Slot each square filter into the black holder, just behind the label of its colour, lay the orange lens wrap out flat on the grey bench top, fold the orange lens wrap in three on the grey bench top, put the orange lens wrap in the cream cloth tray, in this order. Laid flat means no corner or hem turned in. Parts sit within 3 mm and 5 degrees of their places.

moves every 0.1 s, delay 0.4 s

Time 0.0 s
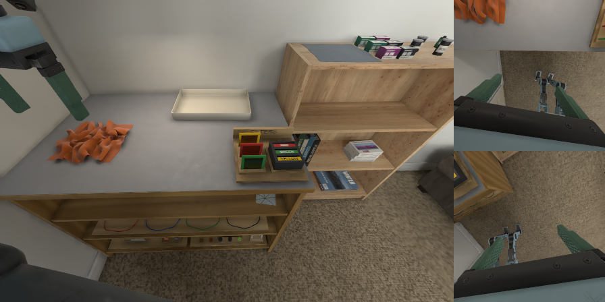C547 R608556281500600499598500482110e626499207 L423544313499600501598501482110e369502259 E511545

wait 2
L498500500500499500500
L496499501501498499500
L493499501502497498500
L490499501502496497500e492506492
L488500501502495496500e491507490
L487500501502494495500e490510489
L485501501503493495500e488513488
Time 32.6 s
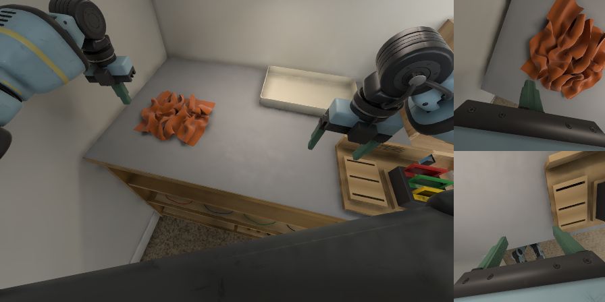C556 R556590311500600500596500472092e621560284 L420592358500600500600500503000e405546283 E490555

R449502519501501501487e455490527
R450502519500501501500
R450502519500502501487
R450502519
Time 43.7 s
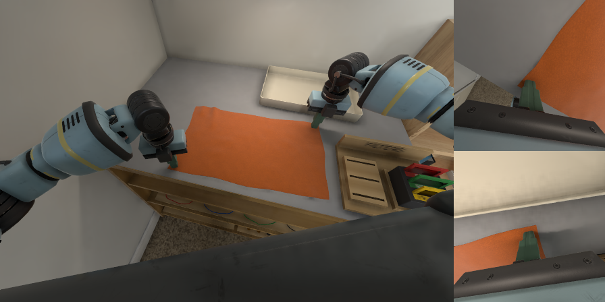C556 R578621359500600500598500480000e615558291 L456620318500600500598500519000e396574271 E490555

R502499500 L499499499
R502492500 L499491499
R499480499 L499480501
R494468496 L499469502
R485469491500499500514 L499470503500500500514
R474478485500497501507 L498478507501500500507e499484505
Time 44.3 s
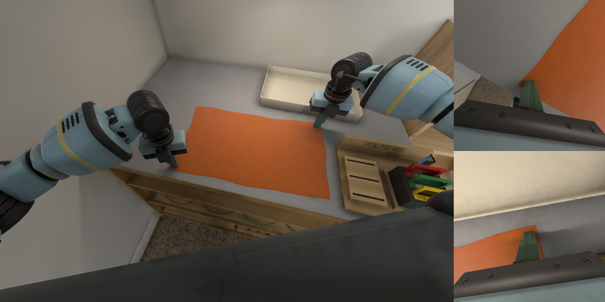C556 R579620358500600500598500478000e615557290 L456620318500600499598500519000e396574271 E490555

R464488479499496500500 L497489509501500500509e499485505
R458494476499496500506 L496494511
R455498473500496500509 L496498511500500500507
R454498473500495500500 L496498512501500500500
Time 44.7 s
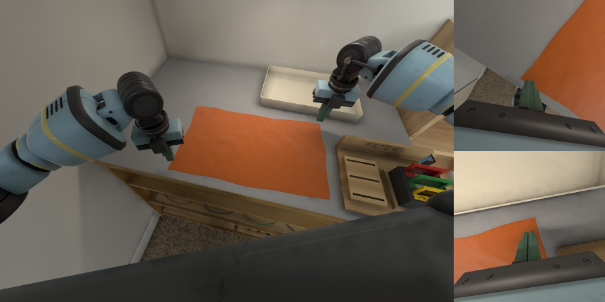C556 R575609356500600500598500479009e616554291 L455608319500600500598500519006e395568273 E490555

R454499473499495500505 L496499512501500500505
R454499473499495501500 L496498512501500500500
R454498473500496501504e482501512 L496498512501500501504
R454498472500496500500e477500514 L496498512
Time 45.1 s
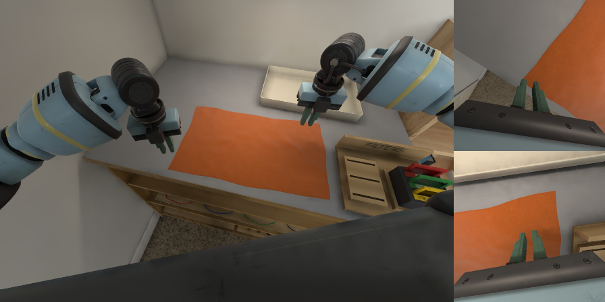C556 R559606346500600500599500485013e614554292 L454606323500600500598500519013e396565274 E490555

R454498473499495500505 L496499512501500500504
R455499473499495500500 L496499512502499500500
R455499473500496500504 L496499512502500500505
R454498472500495501500 L496498512
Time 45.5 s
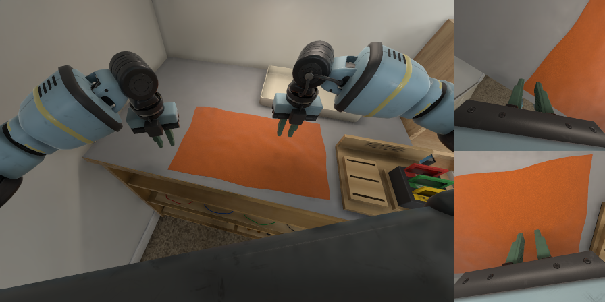C556 R537605333500600500600500492022e604556299 L452605329499600502598500519022e397563276 E490555

R454498473500495501505 L496498512501500500504
R455498473500496500500 L497498512
R455498473500496500504 L496498512501500501505
R454498473499495500500 L496498512
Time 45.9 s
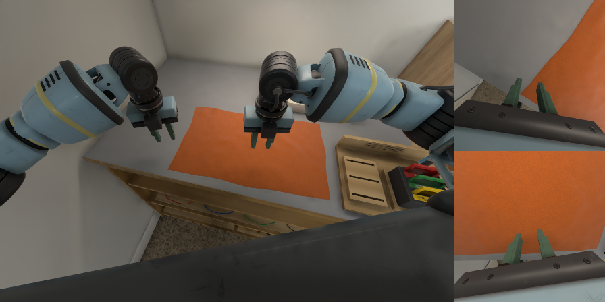C556 R517605321500600500600500499031e590558305 L450605334499600504598500519031e399563277 E490555

R454498473499495500505 L496499511501499500504
R454498473500495500500 L496499511502499500500
R454498473500495501504 L496498512502500500505
R455498473500496501500 L496498512
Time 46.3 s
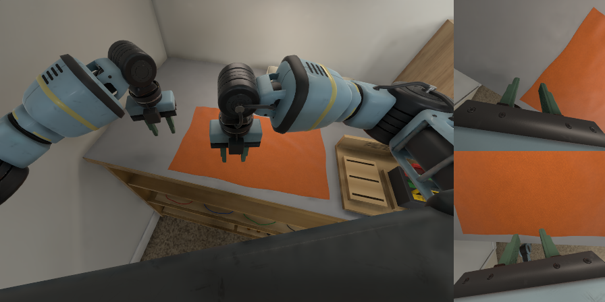C556 R500604311500600500600500505040e576559308 L449604339499600505598500519040e400562278 E490555

R457498474500496500505 L496498511501500500505
R458498475500496500500 L497498511
R464499478500496501500 L497499509
R475499484500497501500 L498499507501500501500
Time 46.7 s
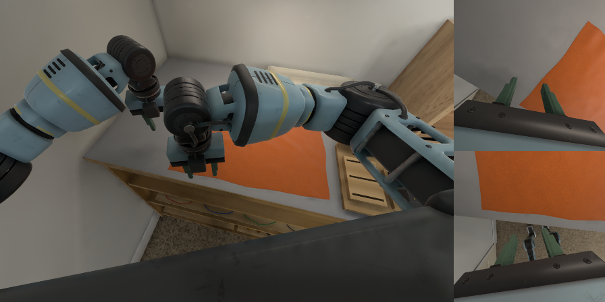C556 R480603299500600499599500513049e556559309 L447603344499600506598500520049e402560279 E490555

R486500492 L499500504
R494500497
hold
L500500500
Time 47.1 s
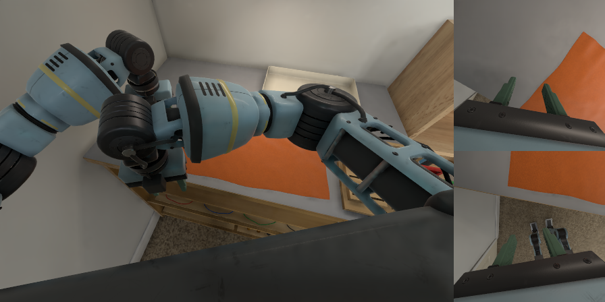C556 R461602288500600499598500519054e534558305 L446602348499600507598500520054e405559281 E490555

hold
B501500496
B504501485
B508502469
B512504454
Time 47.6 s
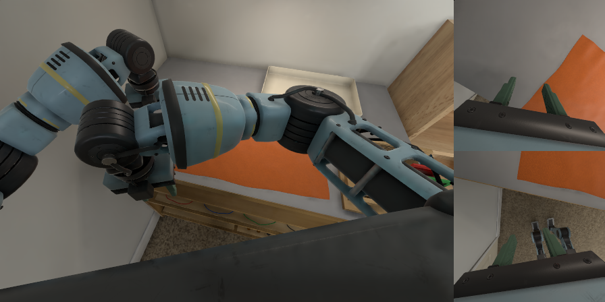C556 R458602286500600499598500520054e533558305 L445602349498600508598500520054e405559281 E490555

B514504442
B516504434
B517505431
B517505432
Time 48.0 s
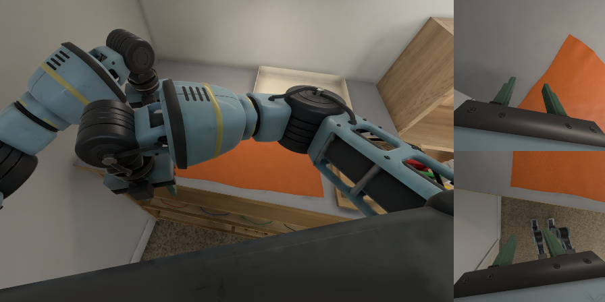C556 R458602286500600500598500520054e531558305 L445602349498600508598500520054e404559279 E490555

B516504437
B514503447
B510503461
B506502476
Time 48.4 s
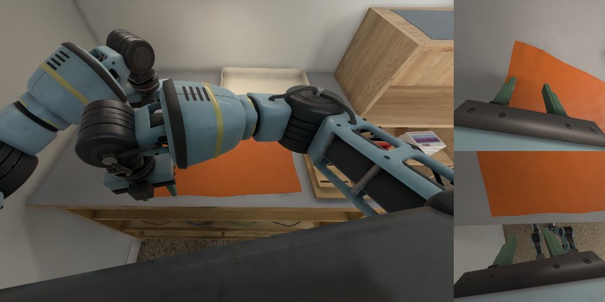C556 R458602286500600499598500520054e533558305 L445602349498600508598500520054e405559281 E490555

hold
hold
hold
hold
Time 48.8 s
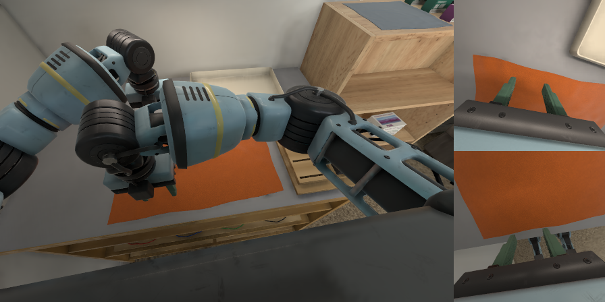C556 R458602286500600499598500520054e533558304 L445602349498600508598501520054e405559281 E490555

hold
R499507498 L497507500
R498515496500499500500 L494514499499500499500
R497524495 L493524498498499499500
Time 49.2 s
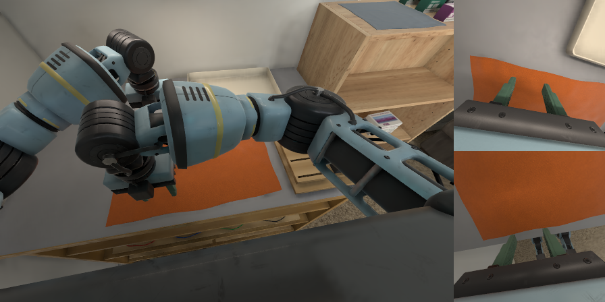C556 R458602286500600499598500520054e533558305 L445602349498600508598500520054e405559281 E490555

R497530496501499500500 L493529498498499499500
R499532497 L495531498
R500529499 L498527500
R500522500 L500521500
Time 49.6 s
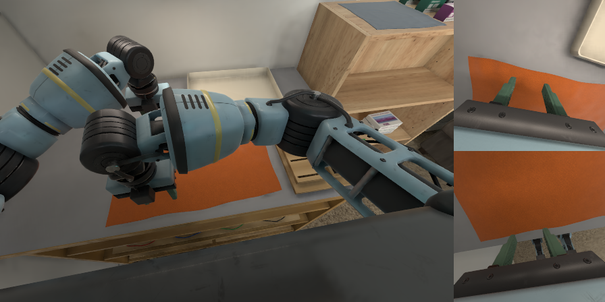C556 R458608285500600499598500520054e532561304 L443608349499600507598500521054e404562280 E490555

R500514500 L501513500
R500507500 L500506500
hold
hold
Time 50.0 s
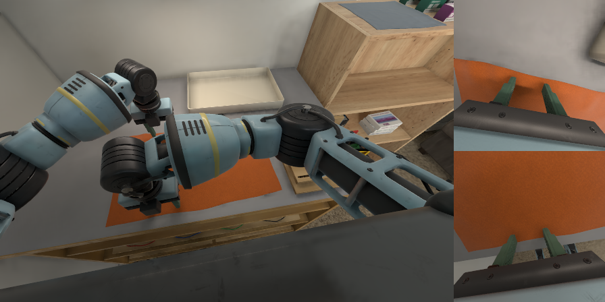C556 R457620284500600500598500521054e532567302 L442620348499600505598500521054e405567279 E490555

L500504500
L500504500500500500500
hold
L500504500499500500500
hold
L500504500500500500500
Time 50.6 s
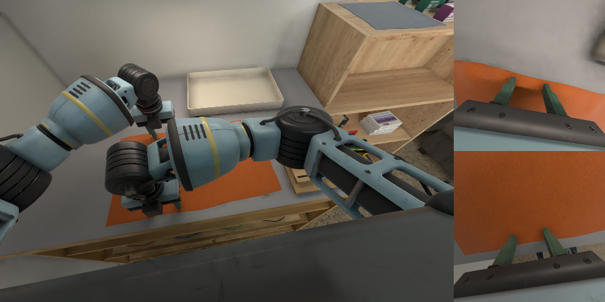C556 R457621284500600500598500521054e532567302 L442621349499600506598500521054e405568279 E490555

hold
hold
R500504499500500500493 L500504500500500500492
L500504499
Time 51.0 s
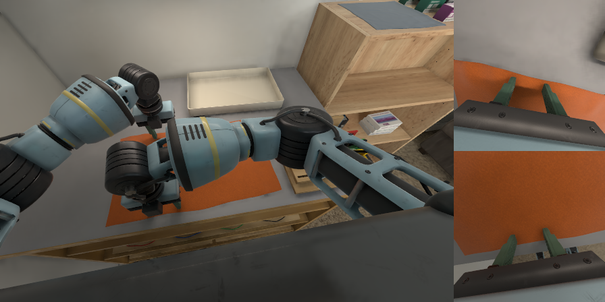C556 R457621284500600500598500521054e532567302 L442621349498600505598501521054e405568279 E490555

R500503499499500499490 L500504499500500500490
R500503500499500499490
R500503500500500500490 L499504500499500500490
R501504500500500500492
